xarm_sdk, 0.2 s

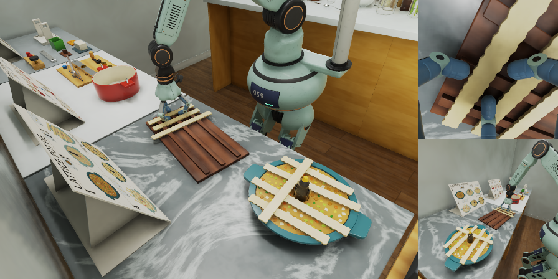R 421 -165 19, -1 0 -100, 16 99 0, 44, tips 0 -30 132, 26 15 132, -26 15 132. Base. Camera 872 581 597, -49 -59 -64, -73 68 -7
arm.set_servo_cartesian([421.5, -165.4, 19.0, -179.8, -0.4, 170.8])
arm.set_gripper_position(263)
arm.move_thumb(0.0, -29.7, 132.2)
arm.move_index(25.7, 15.2, 132.4)
arm.move_middle(-26.1, 15.4, 132.4)
base.move(0.0, 0.0, 0.0)

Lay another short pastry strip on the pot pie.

arm.set_servo_cartesian([421.4, -165.2, 19.6, -180.1, -0.6, 171.1])
arm.set_gripper_position(266)
arm.move_thumb(0.0, -30.7, 132.7)
arm.move_index(25.4, 15.5, 132.5)
arm.move_middle(-25.9, 15.5, 132.6)
base.move(-0.2, -0.2, 0.0)
